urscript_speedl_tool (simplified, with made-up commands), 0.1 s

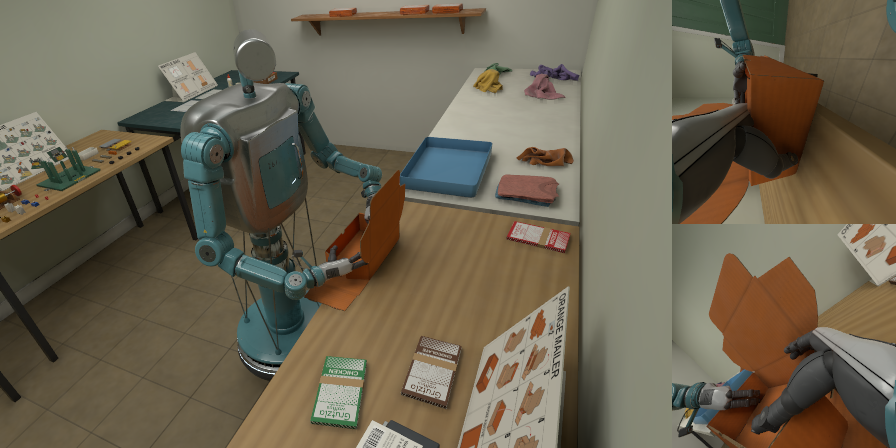R -29 846 1119, 42 4 91, 91 -10 -41, 96, tips 15 -13 122, 21 106 124, 4 106 125. L 97 903 1293, 54 77 -35, 54 1 84, 5, tips 16 -37 123, 22 -57 123, 4 -56 123. Base. Camera 1686, -5 55 83, 100 9 0

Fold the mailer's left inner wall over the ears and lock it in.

right: speedl(in_tool([0.000, 0.000, 0.000, 0.00, 0.00, 0.00]), a=5)
right: rq_move(0)
right: set_thumb([0.000, 0.000, 0.000])
right: set_index([0.000, 0.000, 0.000])
right: set_middle([0.000, 0.000, 0.000])
left: speedl(in_tool([0.007, -0.001, 0.009, 0.00, 0.00, 0.00]), a=5)
left: rq_move(255)
left: set_thumb([0.000, 0.000, 0.000])
left: set_index([0.000, 0.000, 0.000])
left: set_middle([0.000, 0.000, 0.000])
set_base([0.000, 0.000, 0.00])
